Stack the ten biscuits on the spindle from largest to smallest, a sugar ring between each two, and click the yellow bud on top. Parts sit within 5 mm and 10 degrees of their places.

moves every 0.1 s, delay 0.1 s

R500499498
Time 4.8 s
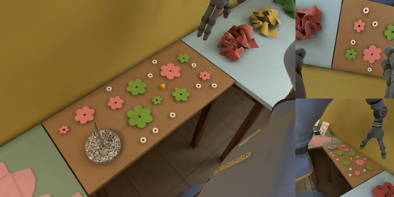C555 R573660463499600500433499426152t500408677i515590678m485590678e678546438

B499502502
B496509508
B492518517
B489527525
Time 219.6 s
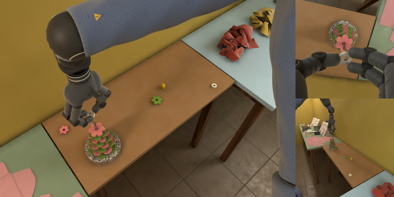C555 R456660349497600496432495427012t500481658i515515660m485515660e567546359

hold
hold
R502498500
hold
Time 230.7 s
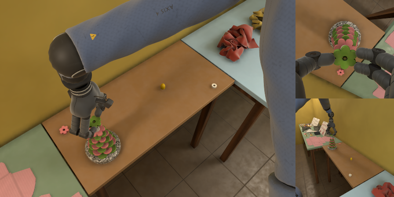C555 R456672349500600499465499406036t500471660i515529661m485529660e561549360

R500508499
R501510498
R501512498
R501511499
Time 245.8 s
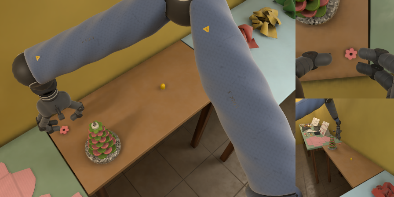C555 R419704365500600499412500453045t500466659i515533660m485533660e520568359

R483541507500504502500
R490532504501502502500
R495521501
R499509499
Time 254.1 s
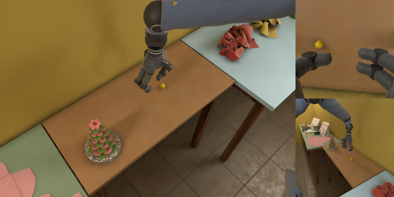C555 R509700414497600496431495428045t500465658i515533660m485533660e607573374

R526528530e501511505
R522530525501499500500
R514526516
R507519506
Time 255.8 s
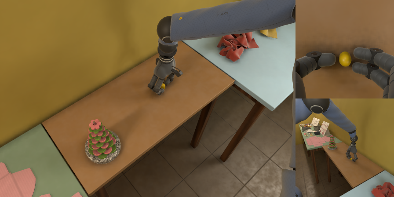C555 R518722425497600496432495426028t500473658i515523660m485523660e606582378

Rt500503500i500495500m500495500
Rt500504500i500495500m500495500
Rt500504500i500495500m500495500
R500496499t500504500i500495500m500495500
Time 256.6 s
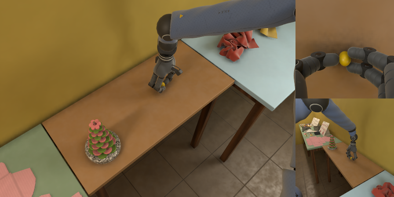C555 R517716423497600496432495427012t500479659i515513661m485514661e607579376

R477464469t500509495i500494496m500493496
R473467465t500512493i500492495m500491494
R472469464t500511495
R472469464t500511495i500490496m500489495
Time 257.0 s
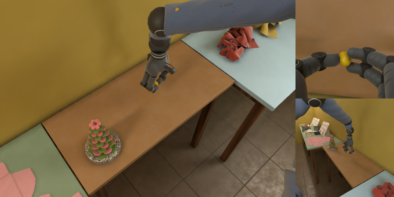C555 R506701410497600497432495426010t500481657i515513660m485513660e605574374

R473468464i500490495e487493499
R473468464e485491498
R472468463e483492499
R472469463e482492499
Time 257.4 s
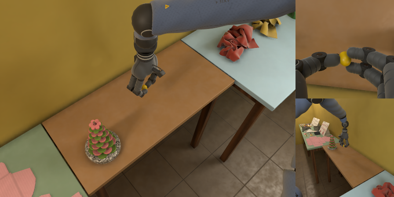C555 R494688395497600497432496427009t500481658i515513660m485513660e599570373

R472469464e480490497
R472468464e479487495
R472468463e478484493
R473468463
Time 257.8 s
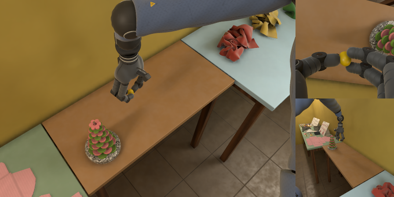C555 R482675379497600497432496426009t500481658i515513660m485513660e590562370

R473469464
R472469464
R472470463
R472472463
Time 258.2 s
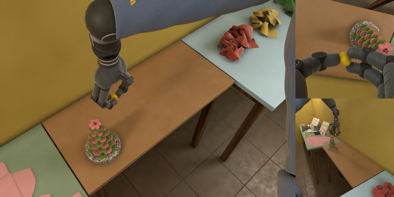C555 R469662364497600497432496427009t500481658i515513660m485513660e579553364

R472478463
R474487466
R484501478
R494512491
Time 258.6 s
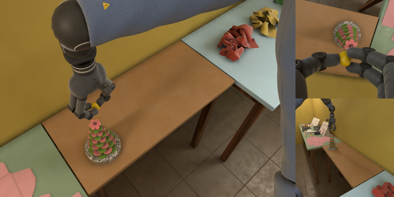C555 R458655349497600497432496426009t500481658i515513660m485513660e568547359

R500510499
R502503500
hold
hold
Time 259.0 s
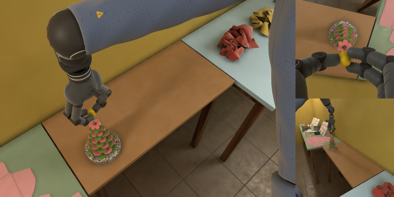C555 R457659349497600496432495427009t500481658i515513660m485513660e568549361

R500506498
R499514498
R499517499
R500515498t500511495m500489493
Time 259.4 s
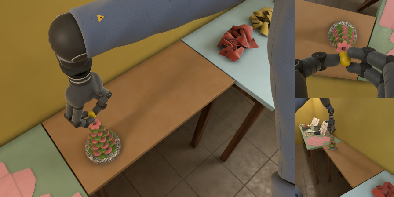C555 R456663348497600496432495427009t500481658i515513660m485513660e567551362

R501512498
R501509498
R501506499
R501505499
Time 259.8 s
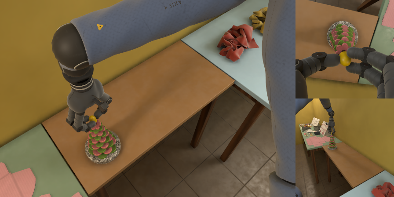C555 R456669348497600496432495427009t500481658i515513660m485513660e565553364

R501504499
R501504499
R501504499
R501504498
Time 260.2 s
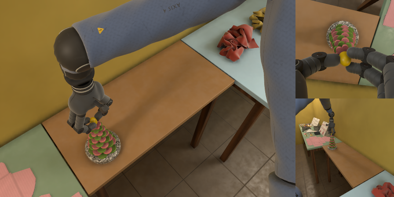C555 R456671348497600496432495427009t500481658i515513660m485513660e565554364

R501504498
R501504498
R501506498
R502507498
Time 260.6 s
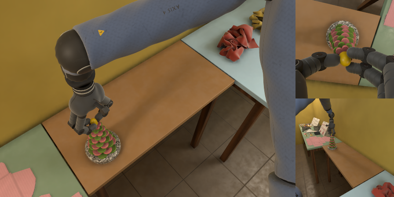C555 R456672348496600496432495427009t500481658i515512659m485513660e565555365

R502507499
Rt500512495m500490496
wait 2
R501502498
R501498498
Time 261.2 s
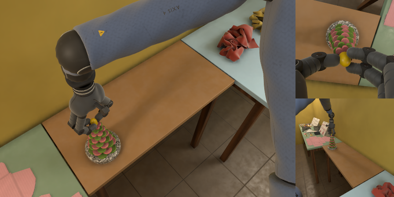C555 R456673348496600496432494427010t500481658i515513659m485513659e565555365

R502497498
hold
hold
R501499498t500506497i500495497m500495497
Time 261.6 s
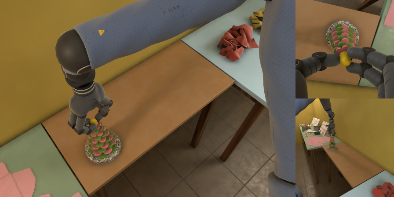C555 R456672349496600496432494427009t500481658i515513660m485513660e565555365

Rt500500499i500499500m500499500
Rt500498500i500502500m500501500
Rt500497500i500503500m500503500
Rt500497500i500505500m500505500
Rt500492501i500511500m500511500
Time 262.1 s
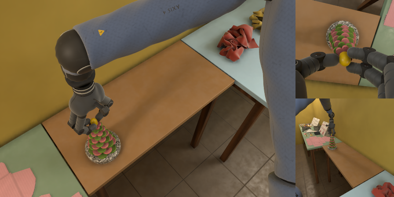C555 R456672348497600496432495427014t500478658i515515660m485515660e565555365

Rt500490500i500512500m500513500
Rt500495500i500509500m500509500
Rt500499500
Rt500502500
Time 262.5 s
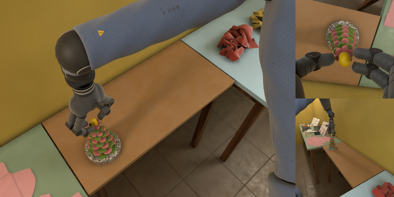C555 R456672348497600496432495427034t500470658i515526660m485527660e565555365

hold
R501497499t500498500i500503500m500503500
R501490499t500491503i500511505m500511505
R501480498t500487511i500519518m500519518
R502467497t500479518i500520517m500519517
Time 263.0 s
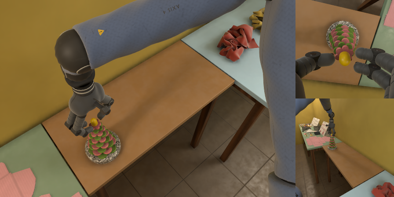C555 R456670348497600496432495427043t500467660i515532663m485533663e566553364

R505459495i500513511m500513511
R515462486t500490508i500506503m500506503
R526471477
R531481472
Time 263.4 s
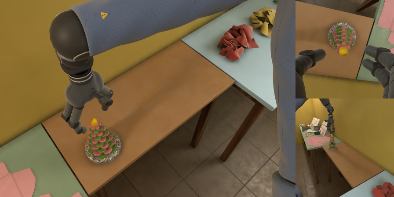C555 R461655344496600496432494427079t500448678i515549678m485550678e574548360

R531487472t500500499
R524492477
R515495484500500499500
R507497491
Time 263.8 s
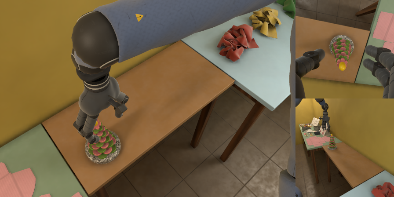C555 R472650334496600496432495426080t500448677i515550678m485550678e583547360

hold
hold
R502499499
hold
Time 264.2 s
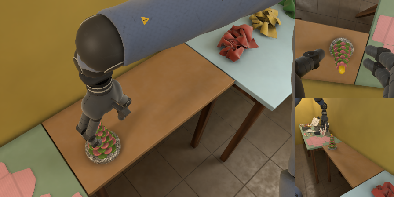C555 R473650333497600496432495427080t500448677i515550678m485550678e583547360

hold
hold
hold
hold
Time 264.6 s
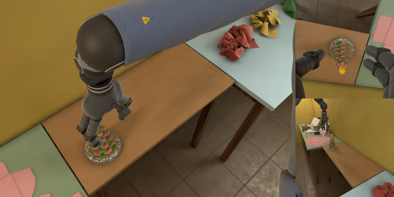C555 R473650333497600496432495427080t500448677i515550678m485550678e583547360

hold
hold
hold
hold
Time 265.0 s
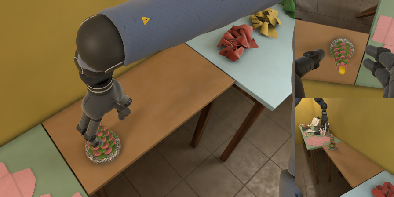C555 R473650333497600496432495427080t500448677i515550678m485550678e583547360

hold
hold
hold
hold
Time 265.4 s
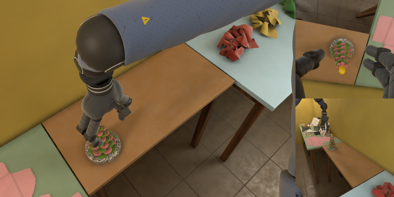C555 R473650333497600496432495427080t500448677i515550678m485550678e583547360

done
